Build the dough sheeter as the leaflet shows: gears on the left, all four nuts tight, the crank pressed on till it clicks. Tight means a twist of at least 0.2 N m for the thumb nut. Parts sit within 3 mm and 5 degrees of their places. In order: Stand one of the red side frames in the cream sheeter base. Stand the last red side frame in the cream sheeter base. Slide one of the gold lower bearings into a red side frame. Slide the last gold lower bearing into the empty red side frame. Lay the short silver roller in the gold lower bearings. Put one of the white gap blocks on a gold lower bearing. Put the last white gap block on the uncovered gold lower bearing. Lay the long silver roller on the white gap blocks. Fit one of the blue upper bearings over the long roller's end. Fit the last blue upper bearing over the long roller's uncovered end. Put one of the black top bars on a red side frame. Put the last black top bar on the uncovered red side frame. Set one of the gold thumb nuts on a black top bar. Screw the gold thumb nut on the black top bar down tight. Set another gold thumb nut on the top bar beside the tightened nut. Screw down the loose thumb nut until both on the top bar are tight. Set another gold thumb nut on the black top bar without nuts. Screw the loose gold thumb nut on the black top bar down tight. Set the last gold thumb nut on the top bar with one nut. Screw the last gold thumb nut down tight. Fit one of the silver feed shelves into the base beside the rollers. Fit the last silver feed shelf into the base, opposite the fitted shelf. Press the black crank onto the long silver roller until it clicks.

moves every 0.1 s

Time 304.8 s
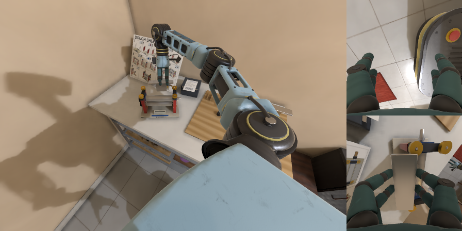C552 R486599387501597477501477403037t518474630i519527631m481527631r481474631e537553343 L440746186500600500572500570112t519566631i519434631m481434631r481566631e446617170 E456552

R488542493
R494540495
R498533497500500501500
R499525498
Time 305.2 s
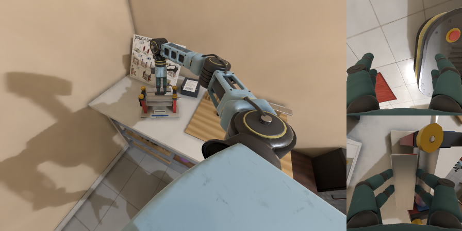C552 R483611385500597477501477403037t518474630i519527631m481527631r481474631e536558342 L440746186500600500572500570112t519566631i519434631m481434631r481566631e446617170 E456552

R500515499
hold
Rt500522493i500464483m500463483
hold
hold
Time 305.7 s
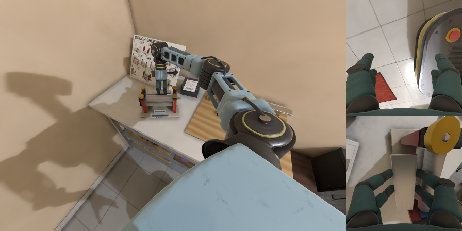C552 R483615385500597477501477403037t518474630i519527631m481527631r481474631e536560342 L440746186500600500572500570112t519566631i519434631m481434631r481566631e446617170 E456552

R501499498
R501501498
R501502499
R500504500
R500504501
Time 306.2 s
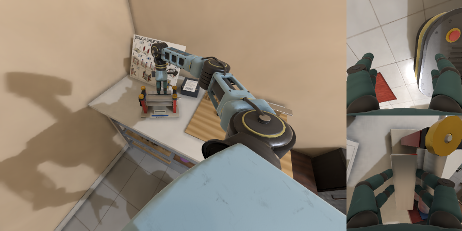C552 R484616385500597477501477403037t518474630i519527631m481527631r481474631e536560342 L440746186500600500572500570112t519566631i519434631m481434631r481566631e446617170 E456552

R500505500
R500504499
hold
hold
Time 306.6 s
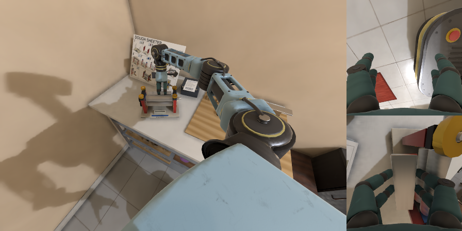C552 R483618386500597477501477403037t518474630i519527631m481527631r481474631e535561342 L440746186500600500572500570112t519566631i519434631m481434631r481566631e446617170 E456552

hold
R500499499
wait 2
Rt500514496i500477492m500477492r500523492
Rt500502499i500496499m500496499r500504499
R501499500t500498500i500502500m500502500r500498500
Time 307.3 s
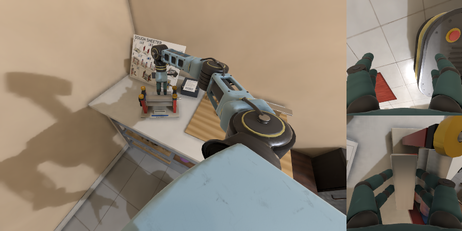C552 R483618386500597477501477403040t518472630i519528631m481528631r481472631e535561342 L440746186500600500572500570112t519566631i519434631m481434631r481566631e446617170 E456552

Rt500496500i500503500m500504500r500496500
Ri500504500
R500499499r500498500
Rt500499500i500502500r500497500
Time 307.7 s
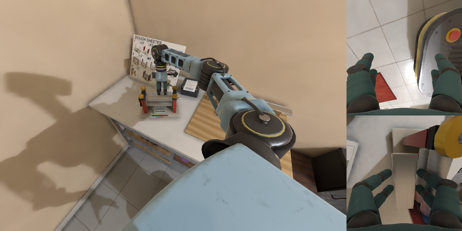C552 R484618386500597477501477403046t518469630i519532631m481531631r481469631e535561342 L440746186500600500572500570112t519566631i519434631m481434631r481566631e446617170 E456552

Rt500499500m500501500
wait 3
R500497499
R501495499i500502500
R501494500
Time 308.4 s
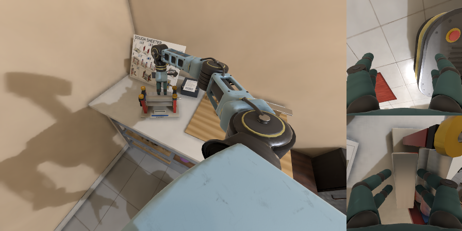C552 R483617386500597477501477403047t518468630i519532631m481532631r481467631e535561342 L440746186500600500572500570112t519566631i519434631m481434631r481566631e446617170 E456552

R501491500i500501500
R500486499
R500484499m500501500
R500487499t500499501
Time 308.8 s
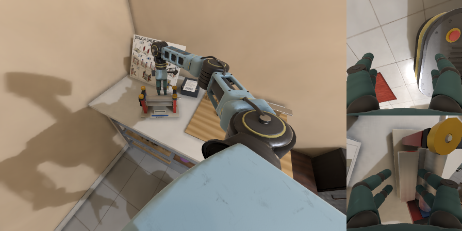C552 R483614386500597477501477403048t518468630i519533631m481532631r481467631e535560342 L440746186500600500572500570112t519566631i519434631m481434631r481566631e446617170 E456552

hold
hold
hold
hold
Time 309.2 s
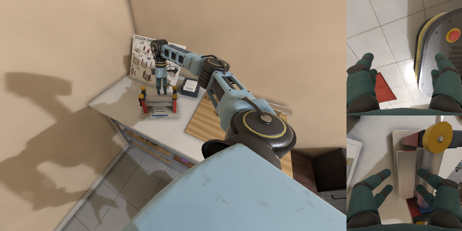C552 R483612386500597477501477403049t518467631i519533631m481533631r481467631e535559342 L440746186500600500572500570112t519566631i519434631m481434631r481566631e446617170 E456552

R503482498
R507466497500501500500
R519451495501502500500
R533448493501503500500
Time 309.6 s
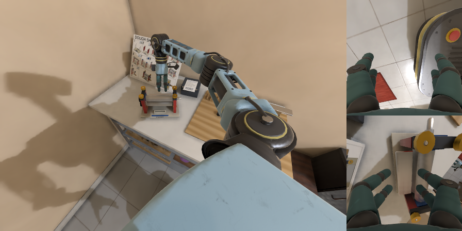C552 R485605386500597477501477403049t518467631i519533631m481533631r481467631e538556342 L440746186500600500572500570112t519566631i519434631m481434631r481566631e446617170 E456552

R551459490502505500500
R564475488502506499500
R573491486502506499500
R576502485502506499500t500496500i500504500m500504500r500496500
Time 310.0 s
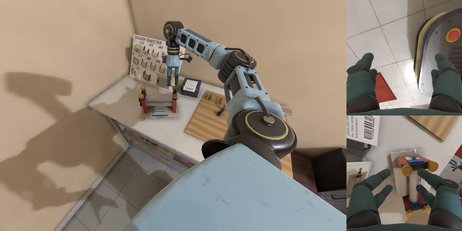C552 R502595383498598481495481402049t518467631i519533631m481533631r481467631e556554340 L440746186500600500572500570112t519566631i519434631m481434631r481566631e446617170 E456552

R577507484502507499500
R577509484502507499500
R577510484502507499500r500498500
R577510484502506499500t500499500
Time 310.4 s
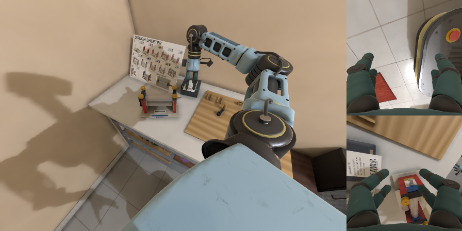C552 R523597379498599483489483402056t518464631i519536631m481536631r481464631e577552331 L440746186500600500572500570112t519566631i519434631m481434631r481566631e445617170 E456552

R576511485502506499500
R576510485503506499500e544490456
R576510485503507499500
R576510484503507499500
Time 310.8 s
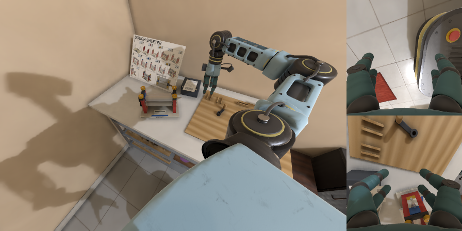C552 R550601375497599487481487403057t518463631i519537631m481536631r481463631e591549317 L440746187500600500572500570112t519566631i519434631m481434631r481566631e445617170 E456552

R576511484502507499500
R575510484502506499500
R575510485503506499500e519493462
R575510485503506498500e516496464
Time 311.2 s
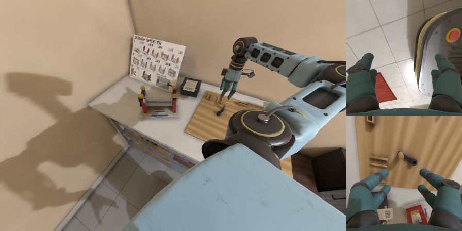C552 R573604370496599490474489404057t518463631i519537631m481536631r481463631e600546304 L440746187500600500572500570112t519566631i519434631m481434631r481566631e445617170 E456552

R575510485503507498500e513498467
R575510485503507498500e510498472
R575510485503507498500e508500476
R575510486503507498500e506502480
